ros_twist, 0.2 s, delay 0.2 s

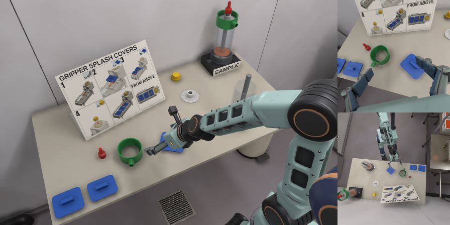R 512 13 132, 63 2 -77, 3 -100 0, 134. Camera 55 435 999, 46 -47 -76, -73 -68 -1

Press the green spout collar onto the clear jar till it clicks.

twist: {linear: {x: 0.082, y: 0.168, z: -0.087}, angular: {x: -0.01, y: -0.33, z: -0.45}}
gripper: {position: 0.134}
